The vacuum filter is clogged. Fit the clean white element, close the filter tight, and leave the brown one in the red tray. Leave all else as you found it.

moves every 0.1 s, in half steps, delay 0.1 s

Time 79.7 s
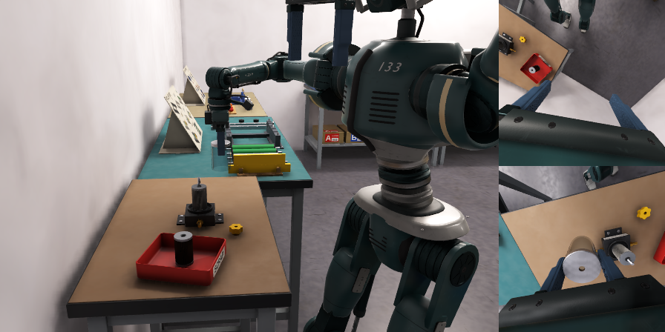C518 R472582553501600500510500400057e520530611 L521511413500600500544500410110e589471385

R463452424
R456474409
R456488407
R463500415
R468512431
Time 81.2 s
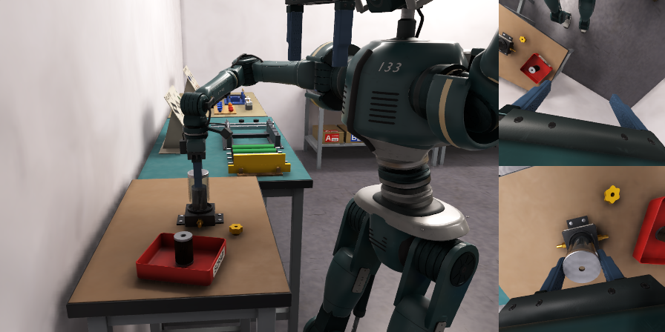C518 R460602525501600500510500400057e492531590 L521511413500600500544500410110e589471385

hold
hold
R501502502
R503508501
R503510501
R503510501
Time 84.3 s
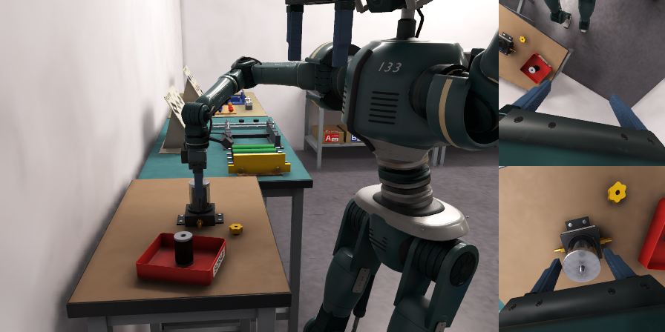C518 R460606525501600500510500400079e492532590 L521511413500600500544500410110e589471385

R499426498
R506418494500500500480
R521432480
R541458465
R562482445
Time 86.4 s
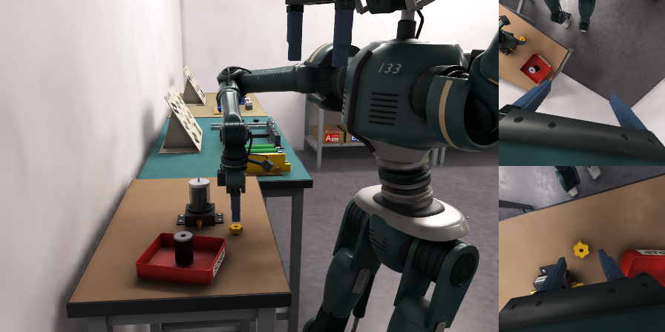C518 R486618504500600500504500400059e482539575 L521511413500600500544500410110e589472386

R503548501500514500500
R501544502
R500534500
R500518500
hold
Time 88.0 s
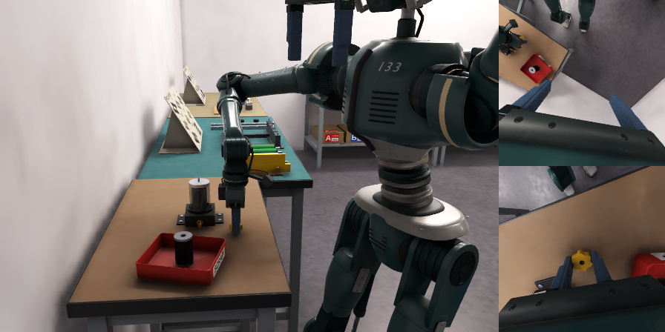C518 R487623504500600499502499400034e482541574 L521511413500600500544500410110e589471385

R498412501500472500500
R498400501500466500500
R497400503502464499500
R483406512502460499500
R467418526500456500500
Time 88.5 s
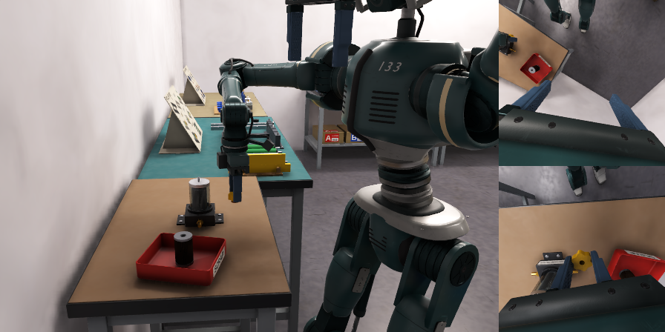C518 R485599505500600500532500405034e484531579 L521511413500600500544500410110e589471385

R447442543500456500500
R433466557502456499500
R423484564502458499500
R423494564500462500500
R432502555501468502500
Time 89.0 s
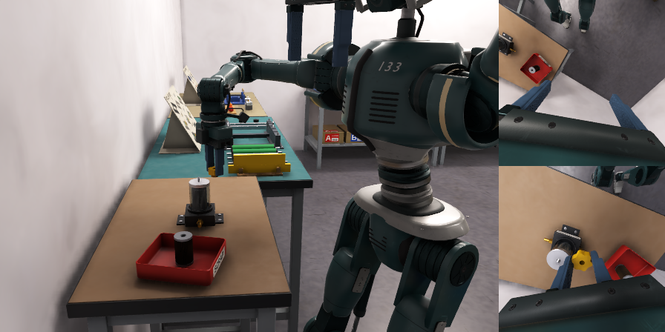C518 R468590519500600499565499424034e492528590 L521511413500600501544501410110e589471385

R447508543501474502500
R467516526501484502500
R484522514500492500500
R495516504
R498506501
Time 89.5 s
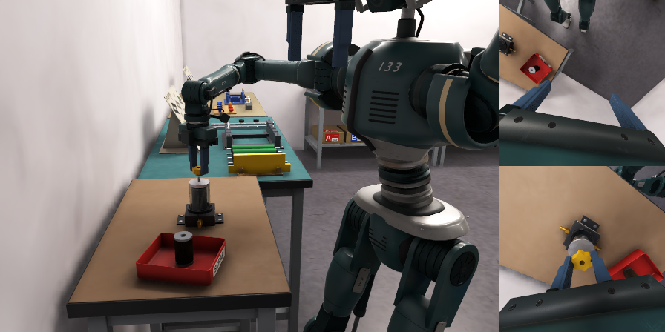C518 R460594525500600499575499433034e494529592 L521511413500600500544500410110e589471385

R500500500501500502500
R502500499
hold
hold
R500504500
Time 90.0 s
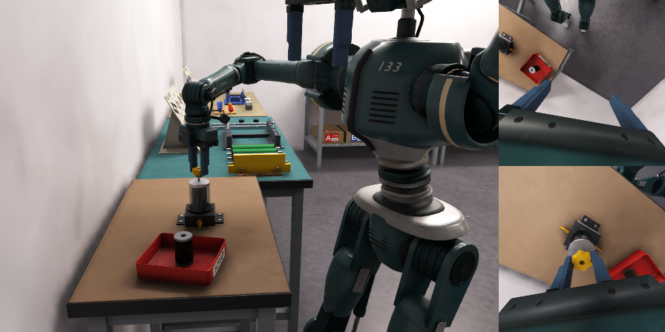C518 R460594525499600499575500433034e494529592 L521511413500600500544500410110e589471385

R500508500
R500510500
R500510500
R500510500
R500510500
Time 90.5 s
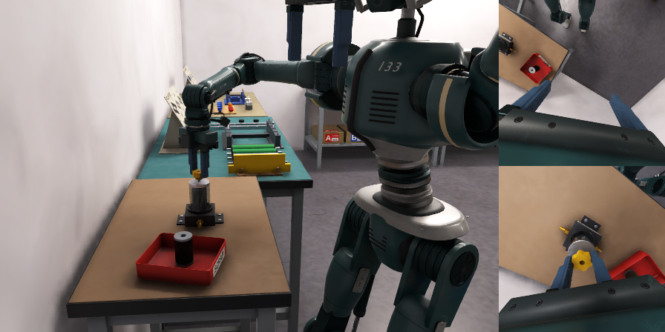C518 R460596525499600499574500433034e494530592 L521511413500600500544500410110e589471385

hold
hold
hold
R501504497500548500500e497494499
R501504497500596500500
R499504498500620500500
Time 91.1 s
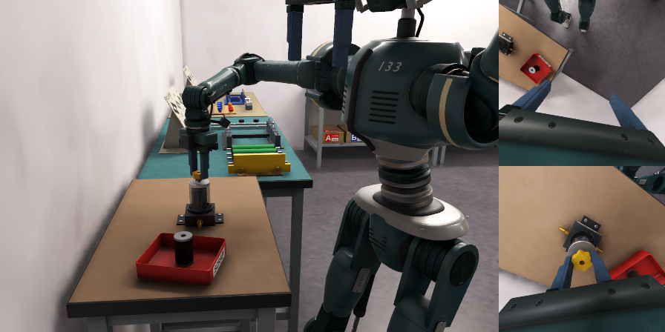C518 R460596526500600500558500419034e493529592 L521511413500600500544500410110e589471385

R499504498500622500500
R500504500500622500500
R500504500498622501500e499498503
R500504500498624501500
R500504500500624500500
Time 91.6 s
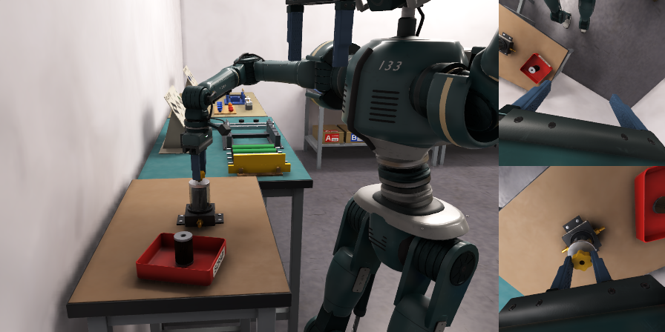C518 R460596525500600500466500406034e493530592 L521511413500600501544501410110e590471385

R501504502500624500500
R501504502500622500500
R501504502500622500500e499496503
R501504502501622502500
R501504504501624502500
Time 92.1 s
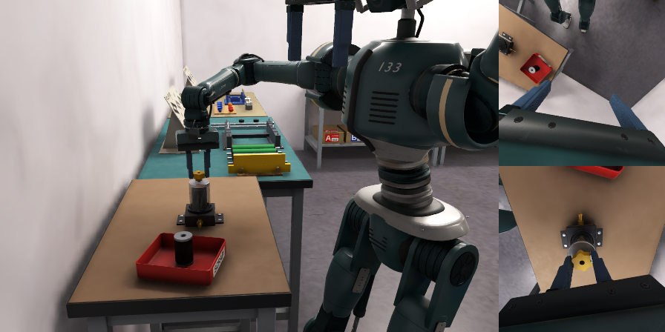C518 R460596525500600500400500496034e493530591 L521511413500600501544501410110e589471385

R503504503501624502500
R503504503500622500500
R503504503500622500500
R505504502500622500500e501498502
R505504502500622500500
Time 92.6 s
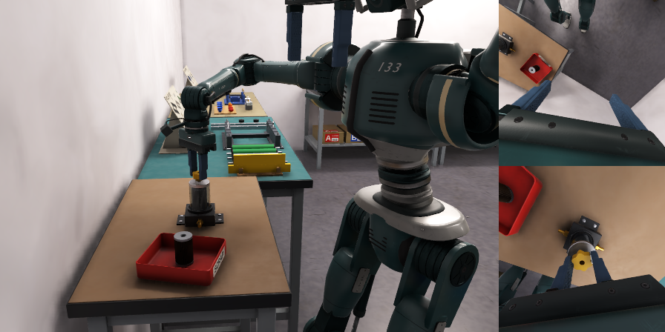C518 R460597525500600499450501587034e493530592 L521511413500600500544500410110e589471385

R504504501500624500500
R504504501500624500500
R506504500500622500500e498496501
R506504500500622500500
R506504498499622498500
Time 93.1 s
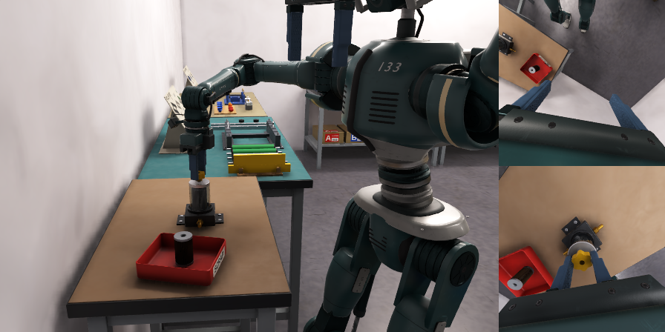C518 R460597526499600500554501584034e493530592 L521511413500600500544500410110e589471385

R506504498497622499500
R504504499498622501500
R503504497498614501500
R503504497498574501500
R503504497498530501500
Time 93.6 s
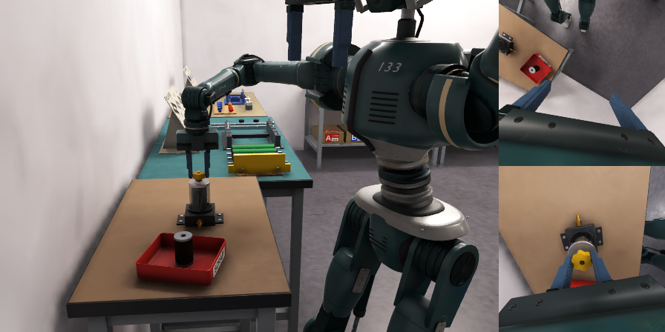C518 R460597526500600500600500497034e493531592 L521511413500600500544500410110e589471385

hold
hold
R500500500500500500500
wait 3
R500500500500500500513
hold
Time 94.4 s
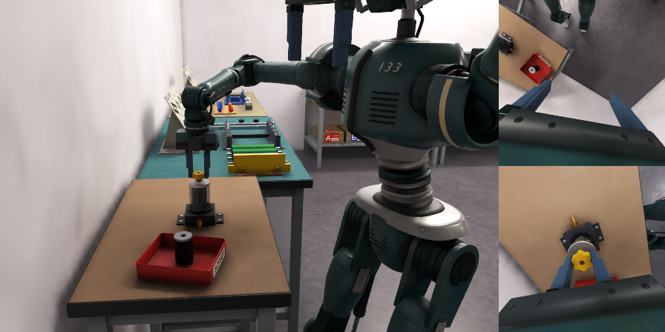C518 R460597526500600500600500492034e493531592 L521511413500600500544500410110e589471385

hold
hold
R500500500500496500500
R501502497500460500500
R501504497500416500500
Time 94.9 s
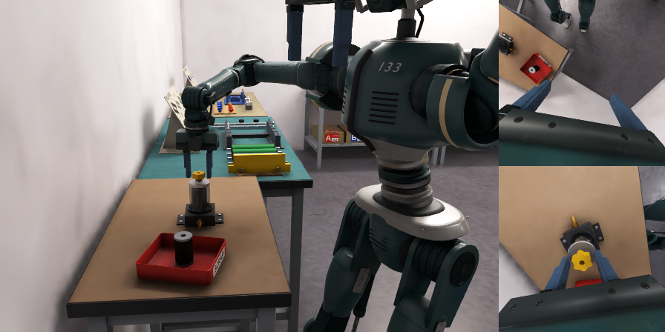C518 R460597526500600500600500493047e493531592 L521511413500600500544500410110e589471385

R501502497500388500500
R502502499500380500500
R500500500500378500500
R500500500499378498500e501496502
R500500500500378500500
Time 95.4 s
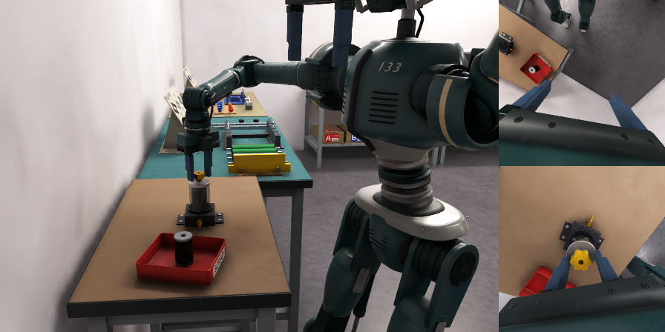C518 R460597525499600500557501582047e494531592 L521511413500600500544500410110e589471385

R500500500500378500500
R500500500502378499500
R500500500502378499500e497496499
R500500500500378500500
R500500500500376500500
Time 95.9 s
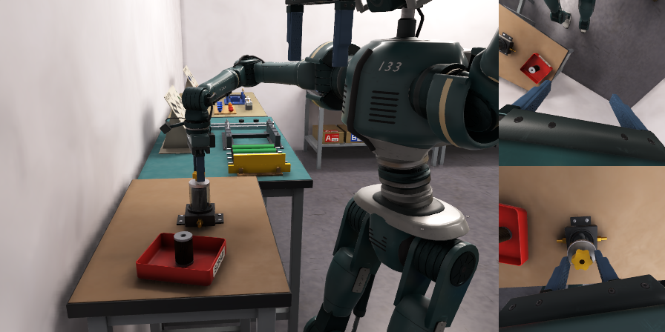C518 R460597525500600500454500589047e493531592 L521511413500600500544500410110e589471385

R500500500500378500500
R500500500500378500500
R500500500500378500500e497492499
R500500500502378499500
R500500500502378499500
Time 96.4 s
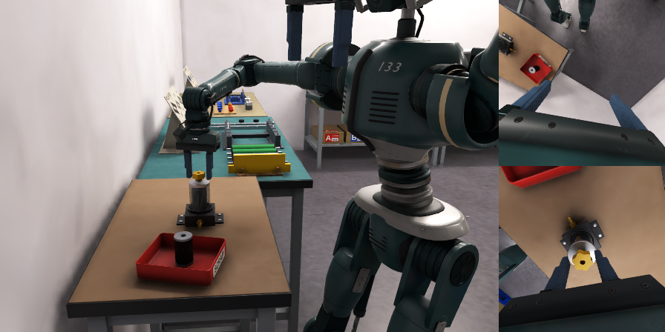C518 R460597525499600499400499500047e493530592 L521511413500600500544500410110e589471385

R500500500500378500500
R500500500499380498500
R500500500500378500500
R500500500502378499500
R500500500502378499500e497496499
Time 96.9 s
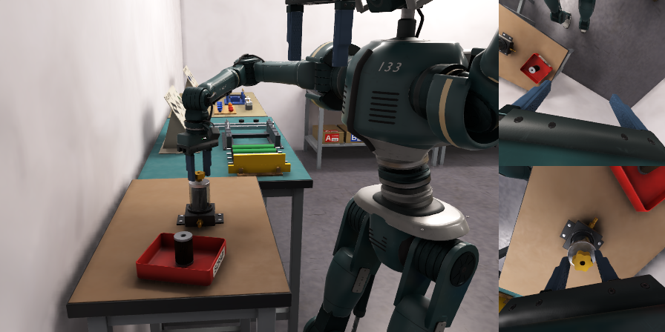C518 R460597525499600499454499411047e494531592 L521511413500600500544500410110e589471385

R500500500500378500500
R500500500500382500460
R501500502502418499460
R500500500500464500460
R499500498500492500490
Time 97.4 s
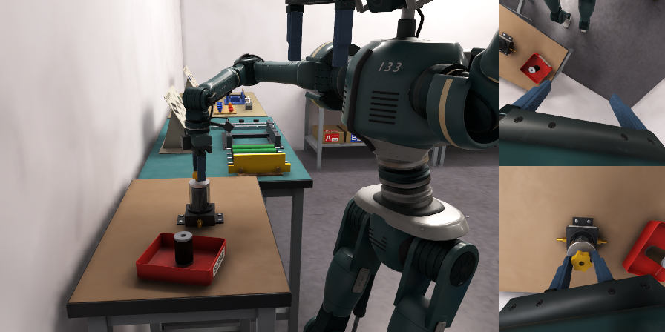C518 R460597526500600500542500409034e494531592 L521511413500600500544500410110e589471385

R499500498500502500490
R499500498500540500490
R499500498500586500500e498496501
R499500498498614501500
R499500498498622501500
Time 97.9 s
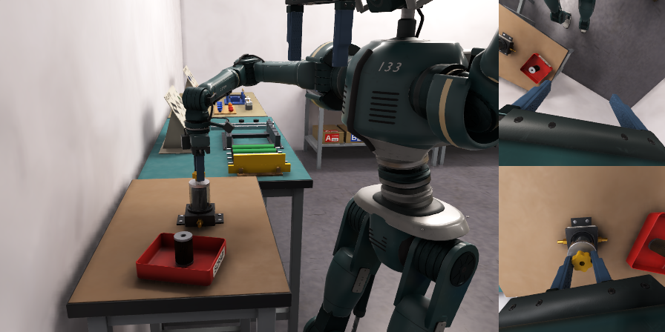C518 R460597525500600500515500401034e493530592 L521511413500600500544500410110e589471385

R498500501498622501500
R498500501498622501500
R498500501498622501500e501496502
R499500503499622503500
R501500502501622502500
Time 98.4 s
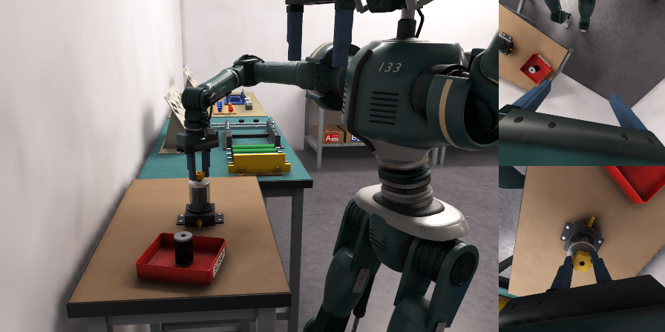C518 R460597525500600500420500440034e493531592 L521511413500600500544501410110e589471385

R501500504501624502500
R501500504501622502500
R503500503501624502500e501496504
R503500503501622502500
R503500503501622502500
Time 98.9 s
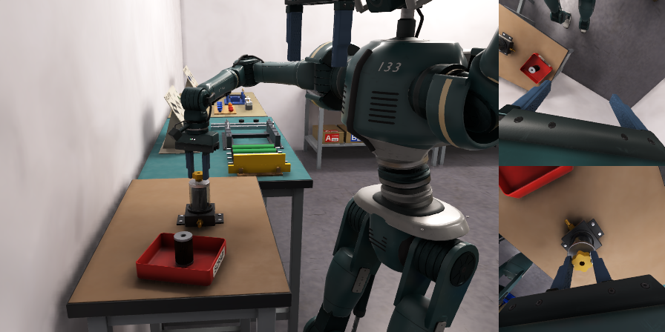C518 R460597525500600499416500554034e493531592 L521511413500600501544500410110e589471385

R505500502500622500500
R505500502500622500500
R507500502500622500500
R506500500500622500500e501498502
R506500500500622500500
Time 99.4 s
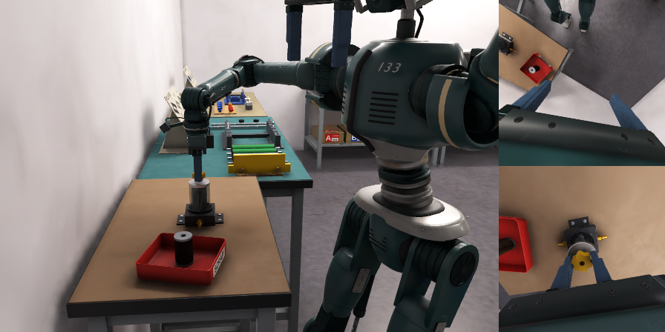C518 R459597525499600499497501600034e494532592 L521511413500600500544500410110e589471385

R506500500499622498500
R506500498499622498500
R506500498500622500500e497496499
R506500498498622501500
R505500496498618501500
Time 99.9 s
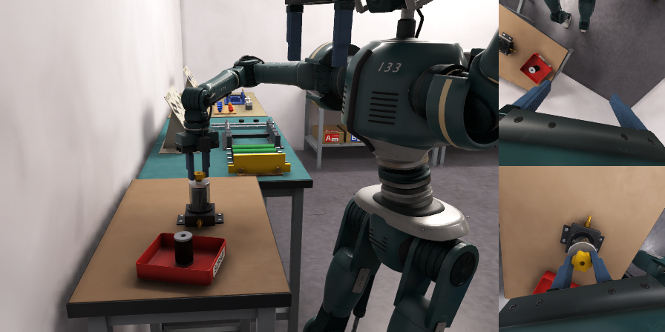C518 R460597526499600500588500548034e493531592 L521511413500600500544500410110e589471385

R503500497498582501500
R503500497498536501500
hold
hold
R500500500500500500500
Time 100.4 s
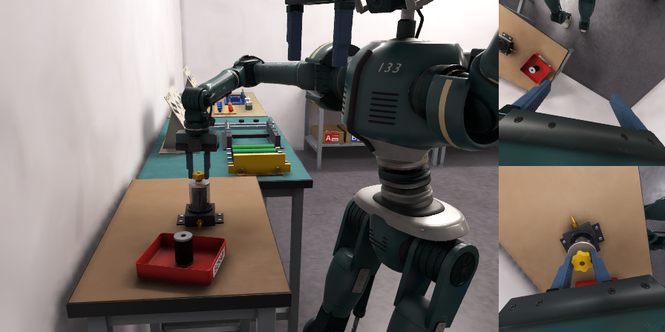C518 R460597526500600500600500491034e493532592 L521511413500600500544500410110e589471386

hold
hold
hold
R500500500500500500513
hold
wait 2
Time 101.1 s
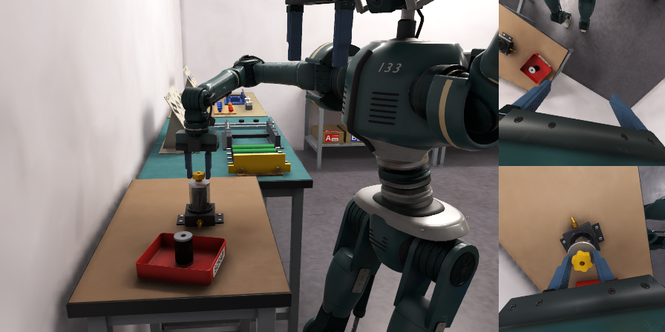C518 R460597526500600500600500491047e493532592 L521511413500600500544500410110e589471386

hold
R501500497498468501500
R501500497498420501500
R501500497500388500500
R502500499502380499500
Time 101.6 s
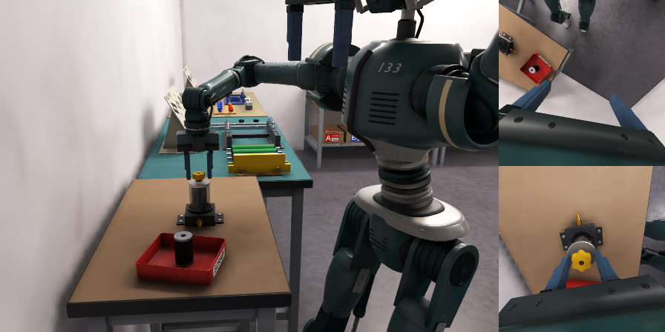C518 R460597525500600499593501537047e494532592 L521511413500600500544500410110e589471386

R502500499500378500500
R500500500500378500500e501496502
R500500500500380500500
R499500498500380500500
R500500500502378499500
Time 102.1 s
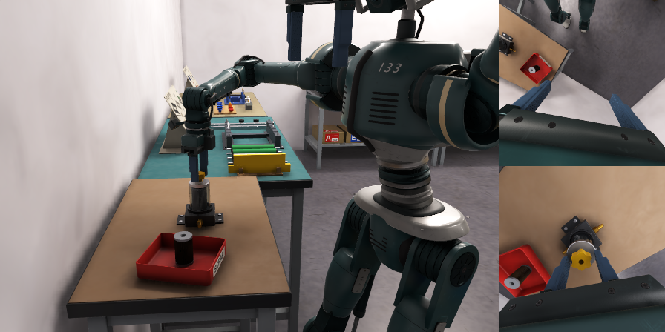C518 R460597525500600499511501599047e494532592 L521511413500600500544500410110e589471386

R500500500502378499500e497494499
R500500500500378500500
R500500500500378500500
R500500500500378500500
R500500500500378500500
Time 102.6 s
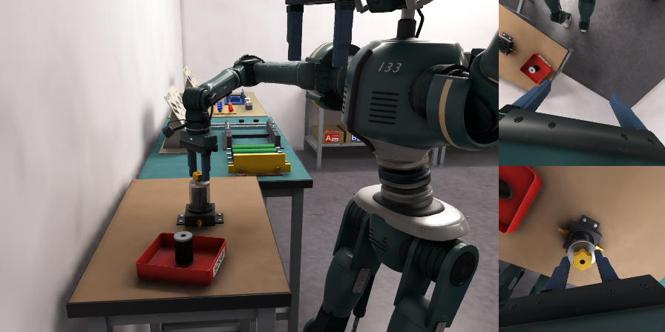C518 R460597525499600500417500555047e494531592 L521511413500600500544500410110e589471385

R500500500500378500500
R500500500502378499500e497496499
R500500500502378499500
R500500500500378500500
R500500500499378498500
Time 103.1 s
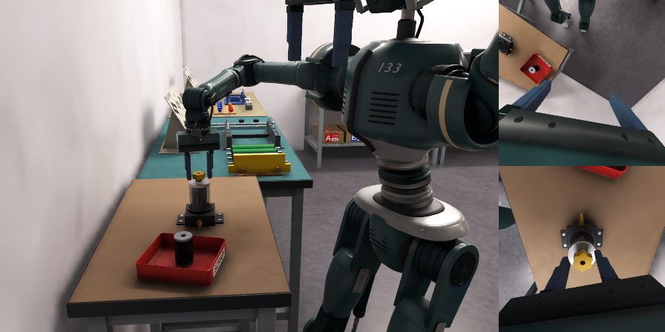C518 R460597525499600499413499452047e494531592 L521511413500600501544501410110e589471385

R500500500502378499500
R500500500502378499500e497494499
R500500500500378500500
R500500500500378500500
R500502500500380500460
